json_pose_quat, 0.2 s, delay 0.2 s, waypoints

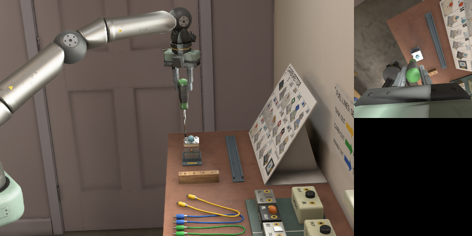R 733 -21 255, 1 0 -100, 59 -81 0, 34. Base. Camera -308 -1557 845, 51 78 -35, 82 -56 -5
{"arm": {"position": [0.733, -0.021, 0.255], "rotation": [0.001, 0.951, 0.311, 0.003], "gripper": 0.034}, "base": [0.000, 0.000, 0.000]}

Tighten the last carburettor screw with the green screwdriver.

{"arm": {"position": [0.730, -0.019, 0.261], "rotation": [0.000, 0.775, 0.632, 0.002], "gripper": 0.028}}
